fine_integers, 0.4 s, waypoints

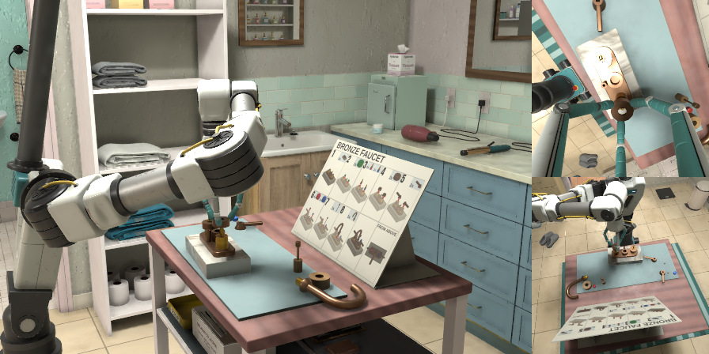R 438 -125 136, 1 -4 -100, 54 -84 4, 35, tips 0 -20 197, 21 14 199, -22 14 199. Base. Camera -34 -1403 581, 41 88 -25, 91 -42 -1
43824,-12530,13579,29746,8703,-86,3459,0,-1950,19748,2132,1366,19877,-2219,1404,19917,0,0,0

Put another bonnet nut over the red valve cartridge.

43883,-12544,11585,29675,8654,-70,1962,0,36,19057,-1563,-138,18376,1470,-347,18324,1,13,0
